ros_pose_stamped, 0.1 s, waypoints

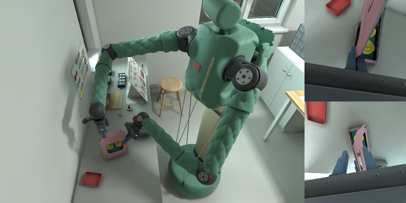R 759 -149 232, 0 0 -100, -17 -99 0, 36. L 646 -110 113, 71 0 -70, -16 -97 -16, 2. Base. Camera 884 675 1244, -36 -62 -69, -86 51 -1
right_pose: {position: {x: 0.7586, y: -0.1485, z: 0.2323}, orientation: {x: 0.996, y: -0.084, z: 0.002, w: 0.000}}
right_gripper: {position: 0.0356}
left_pose: {position: {x: 0.6463, y: -0.1104, z: 0.1134}, orientation: {x: -0.917, y: 0.104, z: -0.383, w: 0.043}}
left_gripper: {position: 0.0015}
base: {forward: 0.0000, left: 0.0000, turn_left: 0.000}

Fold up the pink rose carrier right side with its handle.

right_pose: {position: {x: 0.7598, y: -0.1478, z: 0.1924}, orientation: {x: 0.996, y: -0.085, z: 0.001, w: 0.004}}
left_pose: {position: {x: 0.6461, y: -0.1102, z: 0.1102}, orientation: {x: -0.919, y: 0.102, z: -0.380, w: 0.037}}
left_gripper: {position: 0.0000}
base: {forward: 0.0001, left: 0.0000, turn_left: 0.001}
